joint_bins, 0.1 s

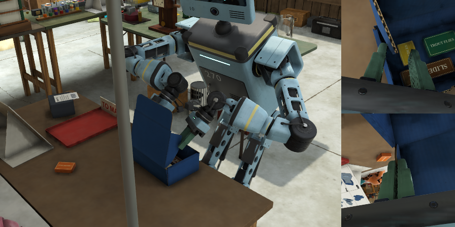R joints 114 16 -95 115 -143 99 107, 530 -31 145, 75 -10 -66, 16 99 3, 2. L joints 81 49 -56 128 43 -76 35, 531 167 143, 65 -27 -71, -49 -86 -13, 33. Torso joints 400. Base. Camera 1394 1074 956, -59 -65 -48, -74 68 -2

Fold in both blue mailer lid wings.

130 126 117 131 119 129 139 0 132 138 122 124 148 149 92 75 128 128 128 128
